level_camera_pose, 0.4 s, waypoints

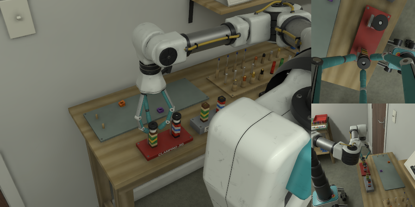R -17 654 719, 1 100 -2, 37 -2 -93, 36, tips 0 -25 199, 21 12 199, -22 12 199. Camera 748, -1 62 79, 100 1 0
R496663430501600498537498407036t500500500i500500500m500500500

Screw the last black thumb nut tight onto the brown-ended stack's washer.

R496663430500600498600500496036
